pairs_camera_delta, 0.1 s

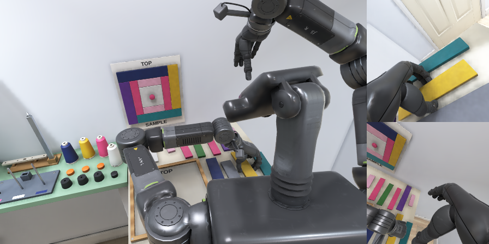R 178 -159 637, 7 84 54, -3 -54 84, 96, tips 15 -12 123, 21 106 124, 4 106 125, -13 107 122, -28 104 102. L 251 181 836, 7 84 54, -97 18 -15, 41, tips 15 -18 124, 23 -74 125, 6 -74 125, -10 -40 64, -21 -39 58. Base. Camera 640, -7 -83 -55

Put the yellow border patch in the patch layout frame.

R: position x=+0 y=+0 z=+0 | L: position x=-3 y=-16 z=-10 rotation rx=+0.0 ry=+0.1 rz=-0.1 grip=-16 thumb thumb_x=+1 thumb_y=-11 thumb_z=-2 index index_x=+0 index_y=+6 index_z=-1 middle middle_x=+0 middle_y=+4 middle_z=-1 ring ring_x=+0 ring_y=+0 ring_z=-3 little little_x=+1 little_y=+0 little_z=-3 | base forward=+0 left=+0 turn_left=+0.0
